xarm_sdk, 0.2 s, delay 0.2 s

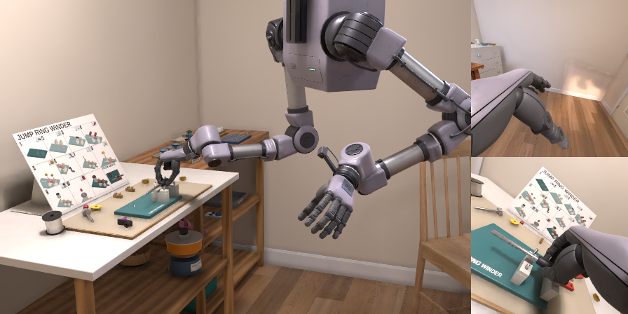R 424 -355 85, 24 -21 -95, 71 -63 31, 12, tips 14 32 124, 22 60 125, 5 59 126, -12 42 56, -28 40 51. L 243 364 164, 72 -6 -69, -24 -95 -17, 96, tips 15 12 123, 26 -105 124, 5 -106 125, -16 -106 122, -40 -102 103. Base. Camera 794 1479 619, -31 -92 -24, -95 33 -2
right.set_servo_cartesian([423.9, -354.9, 85.1, 161.7, -0.1, 48.8])
right.set_gripper_position(106)
right.move_thumb(14.4, 32.5, 124.2)
right.move_index(21.5, 59.5, 125.4)
right.move_middle(5.0, 59.4, 125.6)
right.move_ring(-11.7, 42.2, 55.7)
right.move_little(-27.6, 39.6, 51.3)
left.set_servo_cartesian([243.0, 363.7, 164.4, -165.8, -44.8, -24.3])
left.set_gripper_position(850)
left.move_thumb(15.0, 12.0, 123.1)
left.move_index(25.9, -105.4, 124.4)
left.move_middle(5.0, -106.2, 125.3)
left.move_ring(-16.1, -106.4, 121.7)
left.move_little(-39.7, -102.0, 103.2)
base.move(0.0, 0.0, 0.0)

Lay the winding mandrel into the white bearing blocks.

right.set_servo_cartesian([421.9, -355.5, 78.7, 161.7, -3.0, 49.6])
right.set_gripper_position(3)
right.move_thumb(17.9, 61.1, 112.4)
right.move_index(20.5, 45.5, 120.3)
right.move_middle(5.0, 45.5, 118.7)
right.move_ring(-11.5, 41.8, 56.4)
right.move_little(-27.3, 39.3, 52.0)
left.set_servo_cartesian([243.0, 363.6, 164.3, -165.8, -44.8, -24.3])
base.move(-0.1, 0.0, 0.0)
